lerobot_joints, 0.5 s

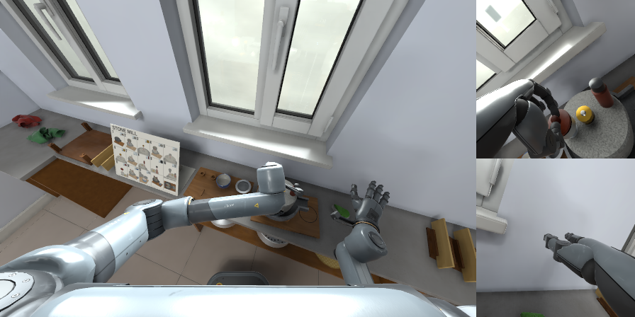R joints -39 12 3 114 -56 -29 97, 395 -455 191, 54 -20 -82, 50 -71 50, 47, tips 71 87 86, 34 146 93, 6 155 100, -22 148 93. L joints 39 13 -71 101 4 -81 69, 472 -142 221, 4 -2 -100, -95 31 -5, 2, tips 17 -32 107, 25 -55 109, 6 -45 64, -13 -42 57. Torso joints 772. Base. Head 0 50. Camera 127 0 783, 64 0 -77, 0 -100 0
{"right_j1.pos": -39.1, "right_j2.pos": 11.8, "right_j3.pos": 3.3, "right_j4.pos": 114.0, "right_j5.pos": -55.7, "right_j6.pos": -28.7, "right_j7.pos": 97.4, "right_grip.pos": 49, "right_thumb_x.pos": 70.6, "right_thumb_y.pos": 87.2, "right_thumb_z.pos": 85.7, "right_index_x.pos": 33.7, "right_index_y.pos": 146.0, "right_index_z.pos": 92.6, "right_middle_x.pos": 5.6, "right_middle_y.pos": 154.7, "right_middle_z.pos": 99.7, "right_ring_x.pos": -22.3, "right_ring_y.pos": 147.6, "right_ring_z.pos": 92.8, "left_j1.pos": 39.4, "left_j2.pos": 13.5, "left_j3.pos": -71.4, "left_j4.pos": 101.1, "left_j5.pos": 4.5, "left_j6.pos": -80.5, "left_j7.pos": 68.7, "left_grip.pos": 2, "left_thumb_x.pos": 17.1, "left_thumb_y.pos": -31.8, "left_thumb_z.pos": 107.3, "left_index_x.pos": 24.7, "left_index_y.pos": -55.5, "left_index_z.pos": 108.9, "left_middle_x.pos": 5.6, "left_middle_y.pos": -44.9, "left_middle_z.pos": 63.8, "left_ring_x.pos": -13.5, "left_ring_y.pos": -42.2, "left_ring_z.pos": 56.5, "t1.pos": 772.5, "forward.pos": 0.0, "left.pos": 0.0, "turn_left.pos": 0.0, "pan.pos": 0.1, "tilt.pos": 50.0}

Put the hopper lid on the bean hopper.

{"right_j1.pos": -39.1, "right_j2.pos": 11.8, "right_j3.pos": 3.3, "right_j4.pos": 114.0, "right_j5.pos": -55.7, "right_j6.pos": -28.7, "right_j7.pos": 97.4, "right_grip.pos": 49, "right_thumb_x.pos": 70.8, "right_thumb_y.pos": 87.1, "right_thumb_z.pos": 85.7, "right_index_x.pos": 33.6, "right_index_y.pos": 146.3, "right_index_z.pos": 92.3, "right_middle_x.pos": 5.6, "right_middle_y.pos": 156.7, "right_middle_z.pos": 96.8, "right_ring_x.pos": -22.4, "right_ring_y.pos": 147.7, "right_ring_z.pos": 92.6, "left_j1.pos": 39.0, "left_j2.pos": 13.4, "left_j3.pos": -71.9, "left_j4.pos": 100.1, "left_j5.pos": 3.9, "left_j6.pos": -79.4, "left_j7.pos": 68.9, "left_grip.pos": 0, "left_thumb_x.pos": 18.1, "left_thumb_y.pos": -36.2, "left_thumb_z.pos": 105.9, "left_index_x.pos": 24.7, "left_index_y.pos": -51.6, "left_index_z.pos": 107.3, "left_middle_x.pos": 5.6, "left_middle_y.pos": -45.0, "left_middle_z.pos": 63.9, "left_ring_x.pos": -13.3, "left_ring_y.pos": -41.4, "left_ring_z.pos": 56.9, "t1.pos": 772.5, "forward.pos": 0.0, "left.pos": 0.0, "turn_left.pos": 0.0, "pan.pos": 0.3, "tilt.pos": 50.0}
